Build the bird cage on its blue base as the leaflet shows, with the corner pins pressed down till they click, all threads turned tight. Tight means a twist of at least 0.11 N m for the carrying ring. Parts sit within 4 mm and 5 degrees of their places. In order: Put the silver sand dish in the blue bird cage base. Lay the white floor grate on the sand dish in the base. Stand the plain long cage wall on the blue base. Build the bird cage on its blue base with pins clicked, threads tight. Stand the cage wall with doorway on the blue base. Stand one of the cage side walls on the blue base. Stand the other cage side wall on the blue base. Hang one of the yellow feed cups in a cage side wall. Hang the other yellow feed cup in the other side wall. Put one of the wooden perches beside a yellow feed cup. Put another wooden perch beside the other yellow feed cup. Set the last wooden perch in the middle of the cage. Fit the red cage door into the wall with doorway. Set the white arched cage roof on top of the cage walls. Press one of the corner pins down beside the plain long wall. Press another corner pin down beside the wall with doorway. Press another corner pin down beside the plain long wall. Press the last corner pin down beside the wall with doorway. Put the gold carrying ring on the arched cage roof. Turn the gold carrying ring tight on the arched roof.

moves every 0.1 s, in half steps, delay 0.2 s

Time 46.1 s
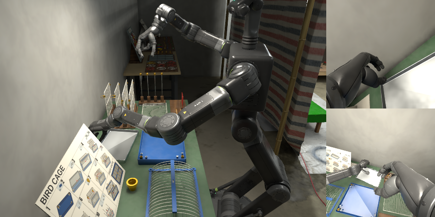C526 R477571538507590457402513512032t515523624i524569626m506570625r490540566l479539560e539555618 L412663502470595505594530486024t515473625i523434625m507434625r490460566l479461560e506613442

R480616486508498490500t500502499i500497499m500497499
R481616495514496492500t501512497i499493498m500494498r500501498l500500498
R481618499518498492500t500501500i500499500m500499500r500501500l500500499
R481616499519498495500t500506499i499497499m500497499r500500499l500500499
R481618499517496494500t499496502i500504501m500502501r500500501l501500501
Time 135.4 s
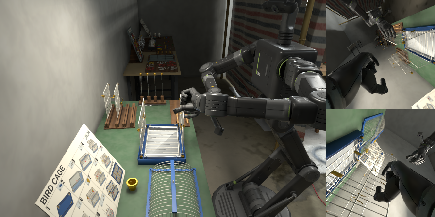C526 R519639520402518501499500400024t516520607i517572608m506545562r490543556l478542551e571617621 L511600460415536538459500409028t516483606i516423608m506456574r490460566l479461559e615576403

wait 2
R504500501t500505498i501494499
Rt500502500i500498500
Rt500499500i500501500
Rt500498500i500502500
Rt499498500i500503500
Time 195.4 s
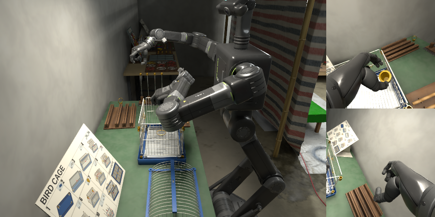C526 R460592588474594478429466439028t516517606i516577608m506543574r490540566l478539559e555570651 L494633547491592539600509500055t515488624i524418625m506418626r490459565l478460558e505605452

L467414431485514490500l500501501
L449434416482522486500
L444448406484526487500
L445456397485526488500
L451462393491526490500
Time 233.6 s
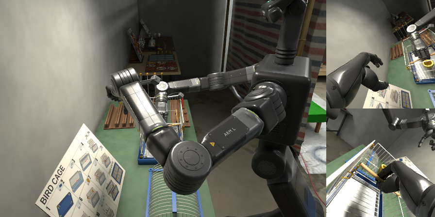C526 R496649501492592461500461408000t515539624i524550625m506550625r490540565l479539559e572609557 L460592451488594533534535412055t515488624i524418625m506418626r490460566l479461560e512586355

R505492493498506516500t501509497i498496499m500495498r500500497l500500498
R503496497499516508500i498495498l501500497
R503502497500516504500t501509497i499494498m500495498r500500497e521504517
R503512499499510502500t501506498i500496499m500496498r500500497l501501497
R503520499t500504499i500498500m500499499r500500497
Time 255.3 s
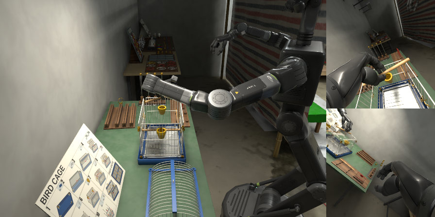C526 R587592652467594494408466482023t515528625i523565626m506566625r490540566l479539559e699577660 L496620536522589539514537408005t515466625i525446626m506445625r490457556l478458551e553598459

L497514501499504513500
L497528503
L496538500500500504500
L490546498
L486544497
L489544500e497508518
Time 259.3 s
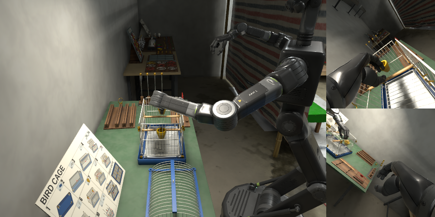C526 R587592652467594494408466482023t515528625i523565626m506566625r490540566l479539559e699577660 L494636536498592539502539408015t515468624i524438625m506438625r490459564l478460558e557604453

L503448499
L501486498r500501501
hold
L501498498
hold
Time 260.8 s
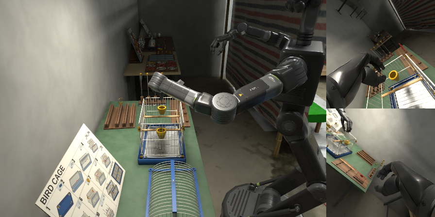C526 R587592652467594494408466482023t515528625i523565626m506566625r490540566l479539559e699577660 L494621536498592539502539408015t515468624i524438625m506438625r490460566l479460559e555599452

R436572432499504502500t500501500i500499500m500499500r500501500l500499500 L575400471496468499500
R437568435501506503500 L577402472496468499500
R435570434501506503500l500500501 L575402473494470498500
R435572436501506503500 L570410475495472496500
R437570437499506502500 L544442485499480497500
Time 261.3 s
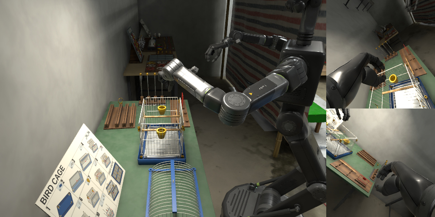C526 R574606640466594495407465486020t515530625i523564625m506564625r490541566l479539559e686582661 L508602530491593535522536409015t515468624i524438625m506438625r490460566l479460559e563588434

R436570439499506502500t500501500r500499500 L519476495
R434570438499506504500e422540485
R435572436501506503500e423548479 L500498500
R437570437501506503500
R437570437501506503500
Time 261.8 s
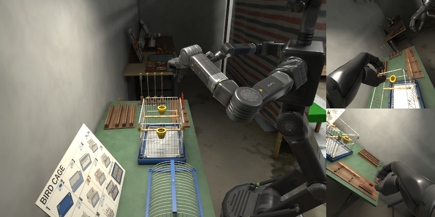C526 R557624624464593496407464490020t515530625i523564626m506564625r490540566l478539560e667592658 L515592528488594532533535412015t515468624i524438625m506438625r490460566l479460559e566585430

R438568439500506504500
R438568439499506504500
R436570439499506502500
R436570439501506503500
R438570438501506503500e437552431
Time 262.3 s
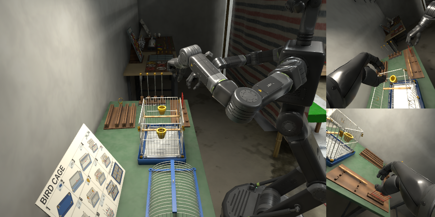C526 R540642609463593497407463495019t515530625i523564626m506564625r490540566l478539560e649608647 L515592528488594532533535412015t515468624i524438625m506438625r490460566l479460559e566585430

R438570438501506503500
R438570439501506503500
R440566445499506502500
R462542464499504502500
R486516486
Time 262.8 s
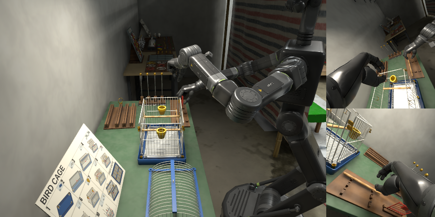C526 R524660593462592500408462499019t515530625i523564626m506564625r490540566l478539560e634619628 L515592527488594532533534412015t515468624i524438625m506438625r490460566l479460559e566584430

hold
hold
hold
hold
hold
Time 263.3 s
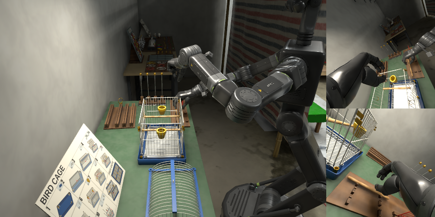C526 R520664590461592500408461500019t515530625i523564626m506564625r490540566l478539560e632621625 L515592528488594532533535412015t515468624i524438625m506438625r490460566l479460559e566584430

hold
hold
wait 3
R503496503 L505496504
hold
hold
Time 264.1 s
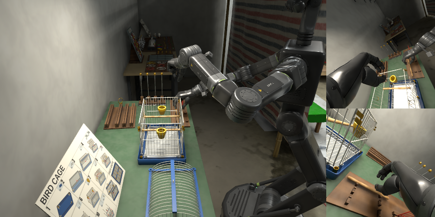C526 R520664590461592500408461500019t515530625i523564626m506564625r490540566l478539560e632621625 L515592528488594532533535412015t515468624i524438625m506438625r490460566l479460559e566584430

hold
R499526504
R494554504
R494564504
R497552503501498503500
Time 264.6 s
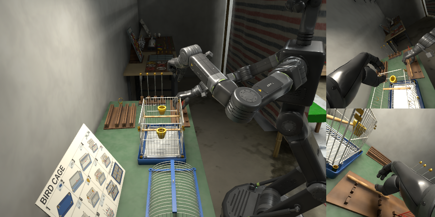C526 R519669591461592500408461500019t515530625i523564626m506564625r490540566l478539560e632623623 L515592528488594532533535412015t515468624i524438625m506438625r490460566l479460559e565584430

R501538503
R504528501
R502514501
hold
Rt500499500
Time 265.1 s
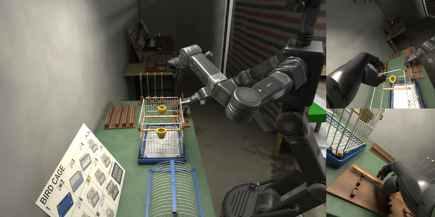C526 R519678591460592500408460499019t515530625i523564626m506564625r490540566l478539560e632627619 L515592528488594532533535412015t515468624i524438625m506438625r490460566l479460559e565584430

Rt500503500i500497500m500497500
Rt500505500i500495500m500495500
Rt500505500i500494500m500495500
Rt500505500i500494500m500495500
Rt500505500i500494500m500495500
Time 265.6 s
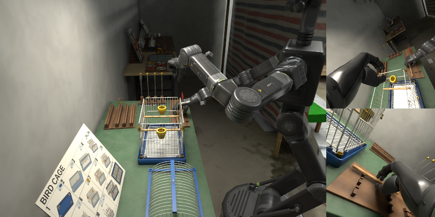C526 R519679591461592500408461499011t515535625i523560626m506560625r490540566l478539560e632627618 L515592528488594532533535412015t515468624i524438625m506438625r490460566l479460559e565584430

Rt500500499i500498500m500494500
Rt500504499i500498499m500498499
Rt501509497i499496498m500497498r500501498l500500498
Rt501513496i499495498m500497497r500500497l501500497
Rr500500497
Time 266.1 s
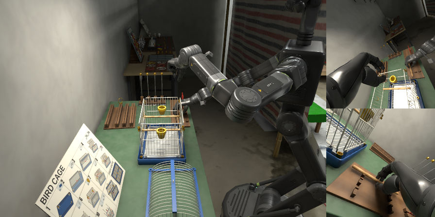C526 R518678591460592500408460499007t515535625i524557626m506557626r490540566l478539559e632627618 L515592528488594532533535412015t515468624i524438625m506438625r490460566l479460559e565584430

Ri499494498m499495497r500500497l501501497
Rr500500497
Rr500500497l500500498
Rm500495498r500500497l500500498
R502490501e495490507
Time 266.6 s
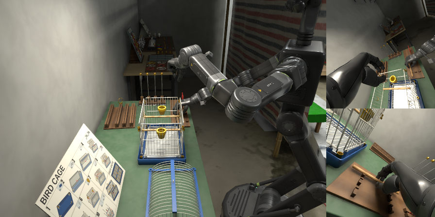C526 R519679591460592500408460499006t515537624i524557626m506557625r490540561l479540555e632627618 L515592528488594532533535412015t515468624i524438625m506438625r490460566l479460559e565584430

R502480501r500501497l500501498
R502458501
R504436500
R503412499r500501498l500501498
R504402501
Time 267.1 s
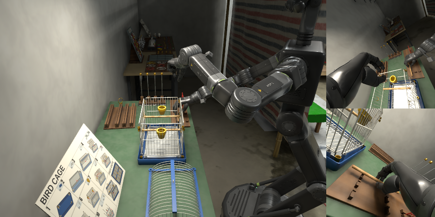C526 R518673591460592500408460499006t515537624i524557626m506558625r490541558l478541553e632625621 L515592528488594532533535412015t515468624i524438625m506438625r490460566l479460559e565584430

R502396501
R504394501r499502499e486446531
R503392499e483442528
R502392501
R502392501
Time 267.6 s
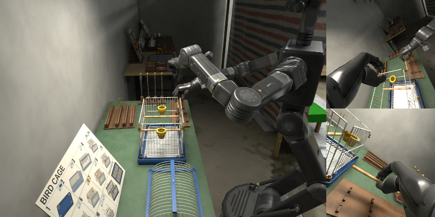C526 R519647591460592500408460499006t515537624i524557626m506558625r490543556l478542551e630612630 L515592528488594532533535412015t515468624i524438625m506438625r490460566l479460559e565584430

R504390500
R504390500
R504392501e483440511
R504414501e486448508
R504452501
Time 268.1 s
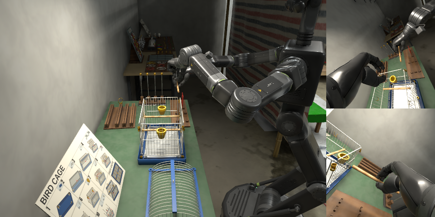C526 R519620591460592500408460499006t515537624i524557626m506558625r490543556l478542551e626599634 L515592528488594532533535412015t515468624i524438625m506438625r490460566l479460559e565584430

hold
hold
hold
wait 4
B500500501
B503500508
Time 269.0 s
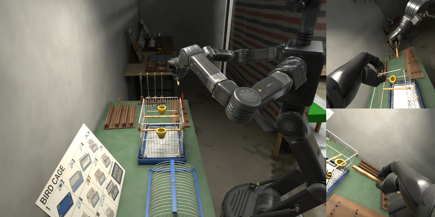C526 R519615591460592500408460499006t515537624i524557626m506558625r490543556l478542551e626595634 L515592528488594532533535412015t515468624i524438625m506438625r490460566l479460559e566584430

B509500520
B516501534
B522502547
B527503559
B531503567
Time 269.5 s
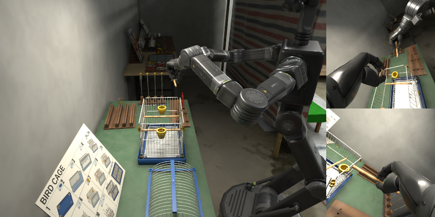C526 R509614580460592496409460490006t515537624i524557626m506558625r490543556l478542551e610595633 L511592517485594531541535416015t515468624i524438625m506438625r490460566l479460559e570584424

B533503571
Rt502511497i499493498 B533503572
B532503571
B530503568
B527503560
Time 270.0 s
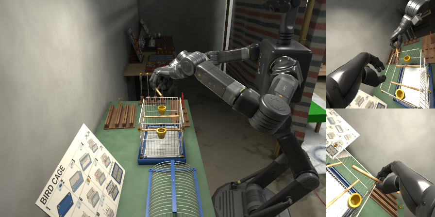C526 R483615545463592486414460467006t515537625i524557626m506557625r490543556l478542551e568595623 L502592485477594526562534429015t515468624i524438625m506438625r490460566l479460559e584584411

B523502550
B517501537
B511501524
B504500510
hold
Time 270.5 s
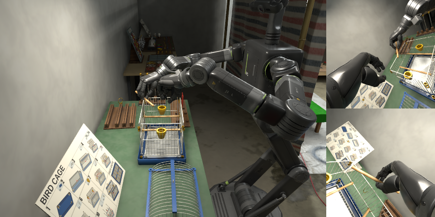C526 R473615519466592480421461453006t515536625i524556626m506557625r490543556l478542551e543595611 L502592463473594522573535441015t515468624i524438625m506438625r490460566l479460559e595584404

hold
hold
hold
hold
hold
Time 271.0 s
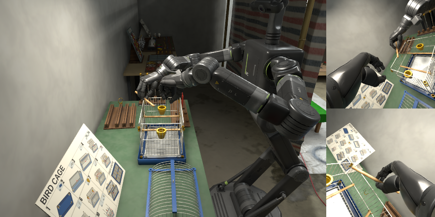C526 R473615519466592480421460453006t515536625i524556626m506557625r490543556l478542551e543595611 L502592463473594522573535441015t515468624i524438625m506438625r490460566l479460559e595584404

hold
hold
hold
hold
R512462502499486497500
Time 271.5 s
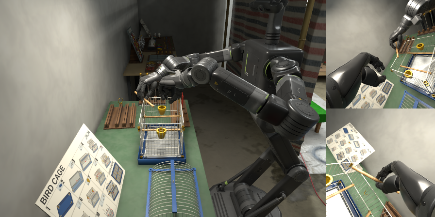C526 R473614519466592480421460452006t515536625i524556626m506557625r490543556l478542551e543595611 L502592463473594522573535441015t515468624i524438625m506438625r490460566l479460559e595584404

R524426505496472494500
R529402507494464493500
R532408506495462492500
R530416505495462492500
R528430505495462492500
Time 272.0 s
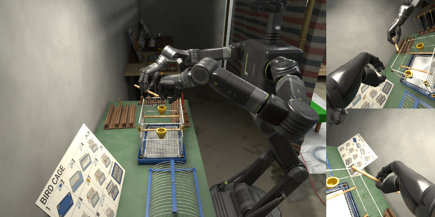C526 R478599519475592471432462438006t515536625i524556626m506557625r490543556l478542551e542587615 L502592463473594522573535441015t515468624i524438625m506438625r490460566l479460559e595584404

R526456504497462490500
R526480504497462492500
R528508505495462492500
R526530504495462492500t503511496
R526552504495462492500
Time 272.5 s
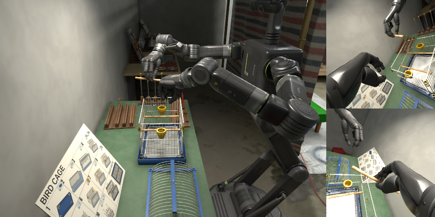C526 R485591519492592463452464420006t515536625i524556626m506557625r490543556l478542551e542585615 L502592463473594522573535441015t515468624i524438625m506438625r490460566l479460559e595584404

R526570504495462492500
R525584503495462492500
R525590503497462492500e506546474
R525592501497462492500
R523586502497466492500
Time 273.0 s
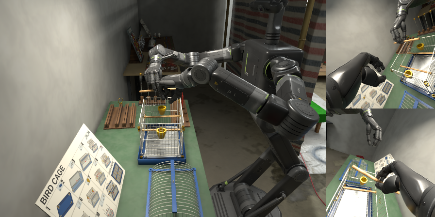C526 R492608519512591460478463410006t516536624i524557626m506557625r490543556l478542551e543597611 L502592463473594522573535441015t515468624i524438625m506438625r490460566l479460559e595584404

R516556502498478495500i498493497m500496499
hold
R504500501500498500500
R503498503
hold
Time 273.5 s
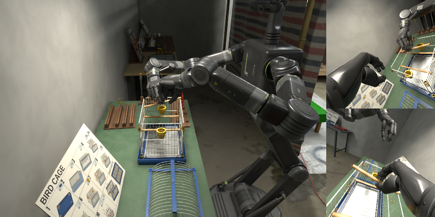C526 R495620519522589461491462408006t516536624i524556625m507557626r490543556l478542551e544602606 L502592463473594522573535441015t515468624i524438625m506438625r490460566l479460559e596584404

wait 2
R504508501500502506500
R504518500501504509500
R504532501501504509500
R499540502
R493548502
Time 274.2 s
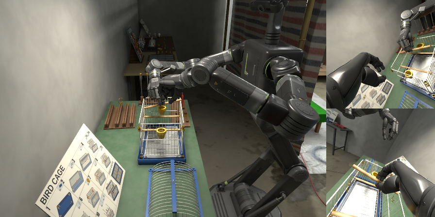C526 R495624519517590461491462408006t516536624i524556625m507557626r490543556l478542551e545605607 L502592463473594522573535441015t515468624i524438625m506438625r490460566l479460559e596584404

R489546500499500502500
R496536500500500511500
R505530504500500522500
R511524504499500530500e514520531
R511524504499500530500
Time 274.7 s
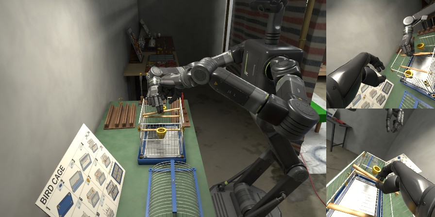C526 R494635519511591461494462408006t516536624i524557625m507557626r490543556l478542551e547610607 L502592463473594522573535441015t515468624i524438625m506438625r490460566l479460559e596584404

R508514501499500519500
hold
hold
hold
Rt501511497i499494498
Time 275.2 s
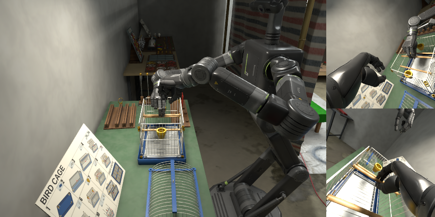C526 R494638519498592461499461408006t516536624i523556625m507557626r490543556l478542551e549612611 L502592463473594522573535441015t515468624i524438625m506438625r490460566l479460559e595584404

R503496503
Rt501510497i499495498
Rt501505498i499498499m500498499
Rt501500500i499500500m500501500
Rt500499500i500501500
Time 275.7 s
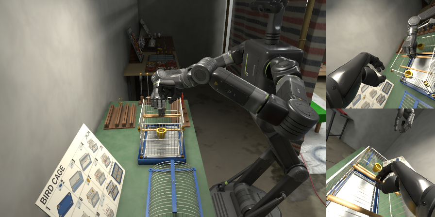C526 R494638519498592461499461408006t516536625i524557625m507557626r490543556l478542551e549612611 L502592463473594522573535441015t515468624i524438625m506438625r490460566l479460559e595584404

Rt500498500i500502500m500502500
Rt500498500i500502500m500502500
Rt500497500i500503500m500503500
Rm500503500
Rt500499500r500499502l500499501
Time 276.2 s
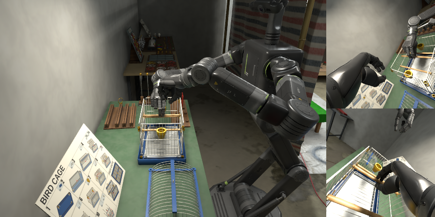C526 R494638519498592461499461408012t516533625i523560625m507560626r490543556l478542551e549612611 L502592463473594522573535441015t515468624i524438625m506438625r490460566l479460559e595584404

Ri500501500r500498506l501498505
Rr500498504l500498504
R501490503r500499507l501499506
R501476503
R502458501r500499505l501500504
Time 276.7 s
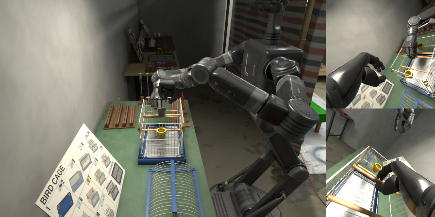C526 R494638519498592461499461408015t516532625i523561625m507562626r490541561l478540556e549612611 L502592463473594522573535441015t515468624i524438625m506438625r490460566l479460559e595584404

R504448501t499500500r500500502
R504434501r500500501
R501424503
R501438503
R501468503
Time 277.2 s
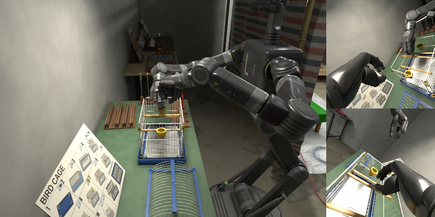C526 R494624519498592461499461408015t515532625i523561625m507562626r490540566l479539559e547607612 L502592463473594522573535441015t515468624i524438625m506438625r490460566l479460559e595584404

hold
R504498501
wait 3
Ri500501500
Rt500494501i500509502m499495496
Rt500479502i498524503m498484481
Rt500465500i496535500m499482465
